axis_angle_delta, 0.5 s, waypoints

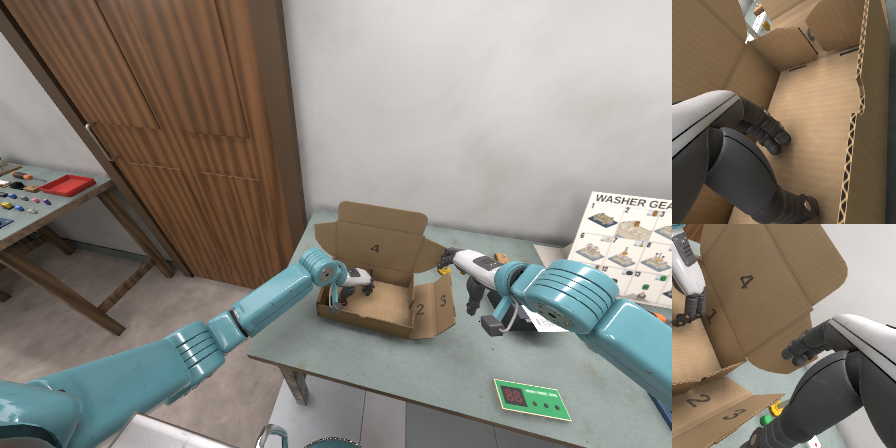R 465 -172 192, 18 -2 -98, 87 48 15, 96, tips 15 -9 124, 21 100 126, 4 103 126. L 491 44 17, 0 0 -100, -67 74 -1, 59, tips 15 -10 124, 21 -84 126, 4 -83 125. Base. Head 13 42. Camera 128 20 632, 72 17 -67, 23 -97 0

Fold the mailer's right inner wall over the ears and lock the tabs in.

right position: 0.7 -3.2 -1.8; rotation: -0.02 -0.25 0.97 21.5; gripper: 5.4; thumb: 0.0 2.2 0.1; index: 0.0 -1.6 0.0; middle: 0.0 -2.4 0.0
left position: -0.2 0.2 -1.0; rotation: 0.74 0.66 0.07 0.5; gripper: 5.6; thumb: 0.2 -0.4 0.0; index: 0.0 0.1 0.0; middle: -0.1 -0.3 0.1
base: 0.0 0.0 0.0
